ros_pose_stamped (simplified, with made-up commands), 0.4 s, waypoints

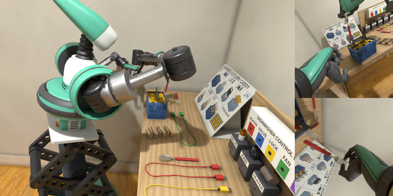R 512 -8 272, 84 -47 -28, 50 87 5, 6, tips 18 31 107, 18 59 108, 6 45 63, -10 43 56, -22 42 51. L 413 202 115, 7 -49 -87, -73 57 -38, 19, tips 16 -23 107, 17 -71 108, 6 -43 74, -10 -41 66, -21 -40 59. Base. Camera -120 -855 583, 45 78 -43, 88 -47 7
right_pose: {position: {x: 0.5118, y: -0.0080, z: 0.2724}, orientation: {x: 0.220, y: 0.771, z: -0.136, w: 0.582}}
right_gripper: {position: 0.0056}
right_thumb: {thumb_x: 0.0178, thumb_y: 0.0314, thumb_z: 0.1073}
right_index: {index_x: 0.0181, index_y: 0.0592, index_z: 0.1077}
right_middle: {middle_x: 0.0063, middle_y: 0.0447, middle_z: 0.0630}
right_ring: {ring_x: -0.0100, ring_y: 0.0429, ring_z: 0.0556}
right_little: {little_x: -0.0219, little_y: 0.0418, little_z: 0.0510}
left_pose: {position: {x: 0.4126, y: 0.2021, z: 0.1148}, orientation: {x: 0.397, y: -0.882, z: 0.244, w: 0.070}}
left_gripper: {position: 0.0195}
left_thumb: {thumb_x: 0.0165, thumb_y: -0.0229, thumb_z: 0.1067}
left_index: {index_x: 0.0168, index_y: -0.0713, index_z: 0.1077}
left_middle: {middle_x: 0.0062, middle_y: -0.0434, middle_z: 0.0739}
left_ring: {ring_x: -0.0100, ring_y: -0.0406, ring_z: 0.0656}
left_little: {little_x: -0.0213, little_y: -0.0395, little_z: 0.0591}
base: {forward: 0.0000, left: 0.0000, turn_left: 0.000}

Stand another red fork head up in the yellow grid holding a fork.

right_pose: {position: {x: 0.4822, y: -0.0063, z: 0.2747}, orientation: {x: 0.147, y: 0.758, z: -0.152, w: 0.617}}
right_gripper: {position: 0.0000}
right_thumb: {thumb_x: 0.0182, thumb_y: 0.0424, thumb_z: 0.1010}
right_index: {index_x: 0.0206, index_y: 0.0468, index_z: 0.1013}
right_middle: {middle_x: 0.0064, middle_y: 0.0448, middle_z: 0.0631}
right_ring: {ring_x: -0.0102, ring_y: 0.0432, ring_z: 0.0553}
right_little: {little_x: -0.0212, little_y: 0.0410, little_z: 0.0513}
left_pose: {position: {x: 0.4130, y: 0.2021, z: 0.1147}, orientation: {x: 0.397, y: -0.882, z: 0.244, w: 0.070}}
left_gripper: {position: 0.0197}
left_thumb: {thumb_x: 0.0165, thumb_y: -0.0225, thumb_z: 0.1064}
left_index: {index_x: 0.0168, index_y: -0.0714, index_z: 0.1076}
left_middle: {middle_x: 0.0063, middle_y: -0.0434, middle_z: 0.0740}
left_ring: {ring_x: -0.0101, ring_y: -0.0406, ring_z: 0.0651}
left_little: {little_x: -0.0209, little_y: -0.0396, little_z: 0.0592}
